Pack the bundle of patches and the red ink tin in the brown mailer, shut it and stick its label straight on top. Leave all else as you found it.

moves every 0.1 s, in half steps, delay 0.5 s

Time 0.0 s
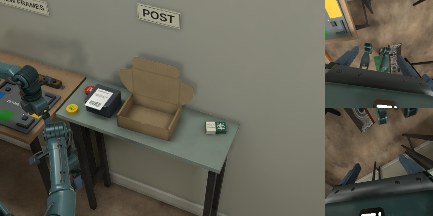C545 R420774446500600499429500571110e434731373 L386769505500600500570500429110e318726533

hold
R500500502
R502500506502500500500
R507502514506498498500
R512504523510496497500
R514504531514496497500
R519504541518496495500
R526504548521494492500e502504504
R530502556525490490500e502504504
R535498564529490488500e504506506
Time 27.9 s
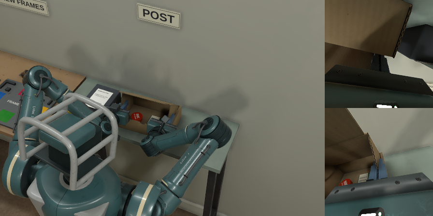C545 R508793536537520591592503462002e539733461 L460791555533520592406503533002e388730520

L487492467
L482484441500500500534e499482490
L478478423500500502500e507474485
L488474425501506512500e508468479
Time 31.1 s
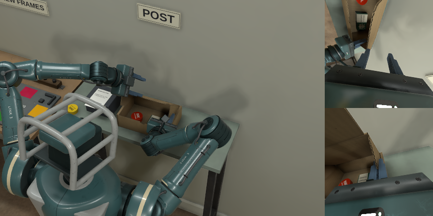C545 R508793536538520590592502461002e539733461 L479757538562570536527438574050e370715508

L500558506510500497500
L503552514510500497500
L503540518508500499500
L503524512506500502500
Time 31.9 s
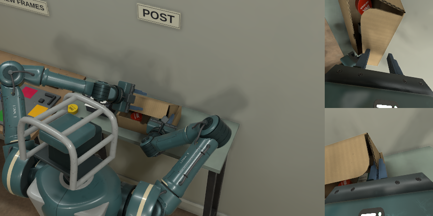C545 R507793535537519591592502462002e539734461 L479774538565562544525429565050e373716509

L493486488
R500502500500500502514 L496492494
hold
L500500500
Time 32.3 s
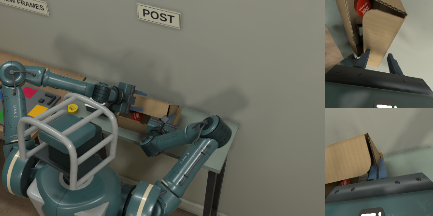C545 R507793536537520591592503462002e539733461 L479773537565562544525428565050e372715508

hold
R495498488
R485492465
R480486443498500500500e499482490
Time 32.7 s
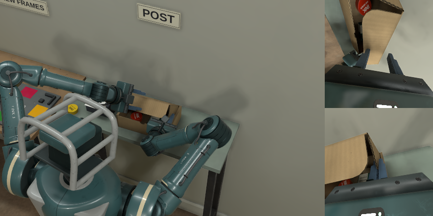C545 R508793536537520591592503461011e539733461 L478771535564563544525428565050e371714506

R481480427494500502500e500474480
R497478436486500505500
R525478460475500508500
R543476481467502511500e553476404
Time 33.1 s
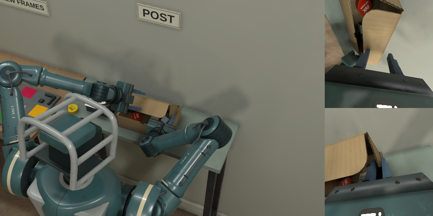C545 R505792530537521591592503462016e540733460 L478771535564563544525428565050e371714506

R547474490465502511500e555496404
R544474505463498511500
R536470523465494513500
R527466544467494513500
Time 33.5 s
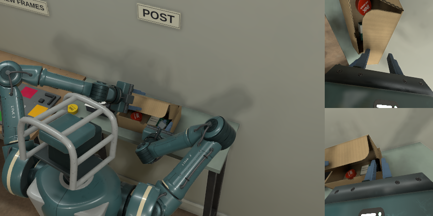C545 R506788519536532588592502461016e544727450 L478771535564563544525428565050e371713506

R523464562465492513500
R512470575467490513540
R496482579469492512540
R476502578469498510540
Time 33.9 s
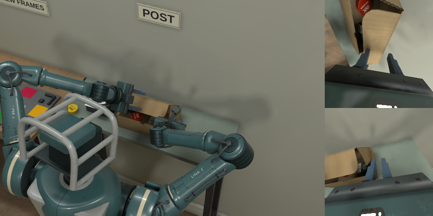C545 R516781522530560574593500462016e552725433 L478771535564563544525428565050e371714506

R454522578473502510540
R444540578477504508540
R446550576479506508540e425528596
R455560574482506507540
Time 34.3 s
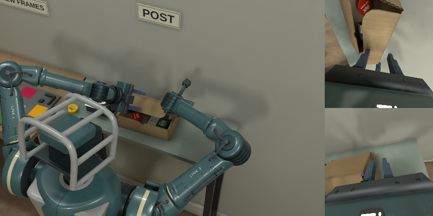C545 R518776536521577560594500467029e547723440 L478771535564563544525428565050e371714506

R471572572490502505534
R488576559496500502500
R497564536
R501548520500502498500
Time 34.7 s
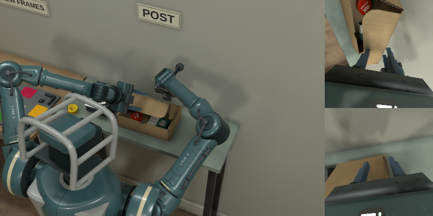C545 R507783553516589543594500465065e532727462 L478771535564563544525428565050e371714506

R503534510
R502520504
R500514500
hold
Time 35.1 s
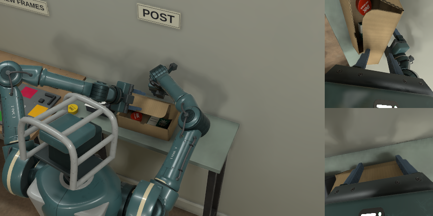C545 R502798565514591538593501464099e523738475 L478771535564563544525428565050e371714506

hold
R502506500502500500500
hold
hold
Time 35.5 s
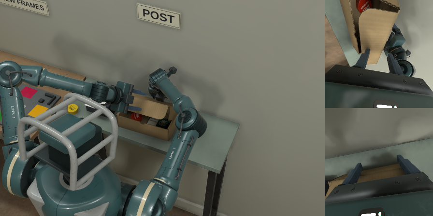C545 R502802566515592537593500463099e522741477 L478771535564563544525428565050e371714506

R498502498 L502506506
R496502494 L505512510
R491500493502498500500 L507522516502498500500
R491498493 L507528518504498498480
R494500494 L507532516506500498500
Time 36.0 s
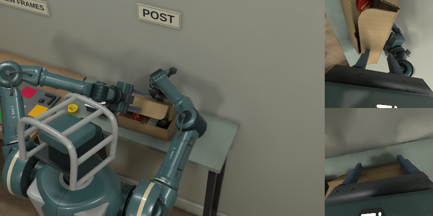C545 R502803566515592537593500463099e522741477 L478771535564563544525428565050e371714506

L505534512508500497500
R498502498 L502532504508500497500
L498532496506500498500
L496534494508500497500
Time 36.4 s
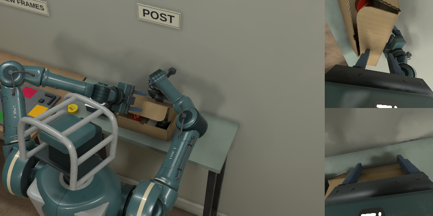C545 R501802565514592537593500465099e522740476 L479775537564562545525428564047e373716508

L498534496510498497500e505526520
L498534496508498497500e507524519
L498532496506500498500e505524518
L500526500
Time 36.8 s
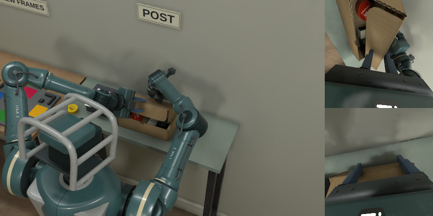C545 R501802565514591538593500464099e522740476 L479781537566558548524424560031e374720512

L500520502
L500512504500498500500
hold
hold
